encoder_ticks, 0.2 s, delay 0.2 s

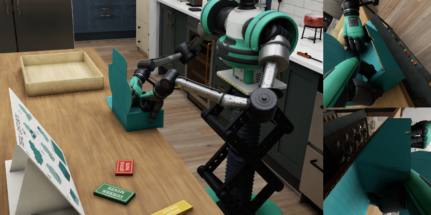R joints 19 42 -34 109 52 -37 -75, 523 -114 871, 77 0 -64, -1 100 -1, 0, tips 16 40 124, 22 52 126, 5 51 124, -12 50 120, -27 50 109. L joints 38 43 -43 107 71 -67 -49, 465 98 892, 23 2 -97, -7 100 1, 4, tips 15 -41 123, 23 -59 123, 6 -60 124, -10 -43 57, -21 -41 52. Torso joints 294. Base. Camera 930 1478 1552, -32 -87 -39, -94 34 2
2260,2526,1663,3290,2643,1632,1193,0,16,40,124,22,52,126,5,51,124,-12,50,120,-27,50,109,2486,2535,1557,3260,2860,1289,1491,4,15,-41,123,23,-59,123,6,-60,124,-10,-43,57,-21,-41,52,294,0,0,2048

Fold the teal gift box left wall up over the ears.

2253,2526,1655,3276,2651,1656,1170,0,20,72,107,19,31,116,5,45,120,-12,48,120,-27,50,108,2430,2553,1606,3248,2951,1358,1416,0,20,-70,108,22,-48,119,5,-48,118,-11,-43,55,-21,-42,51,293,0,0,2048
